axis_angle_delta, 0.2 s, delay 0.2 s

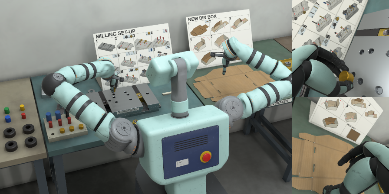R 420 -391 201, 1 0 -100, 81 -59 1, 29, tips 13 11 104, 13 68 105, 5 36 62. L 559 122 105, -1 1 -100, -86 50 1, 15, tips 13 -25 104, 20 -52 105, 5 -52 105. Base. Camera -820 530 1135, 74 -31 -60, -36 -93 4

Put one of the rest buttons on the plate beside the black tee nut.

right position: 0.0 0.0 0.0; gripper: 2.9; thumb: 0.0 0.0 0.0; index: 0.0 0.0 0.0; middle: 0.0 0.0 0.0
left position: 0.3 -0.5 -2.2; rotation: -0.58 -0.82 0.03 0.4; gripper: 0.0; thumb: 0.1 -1.2 -0.3; index: -0.1 0.6 -0.1; middle: 0.1 0.5 -0.2
base: 0.0 0.0 0.0
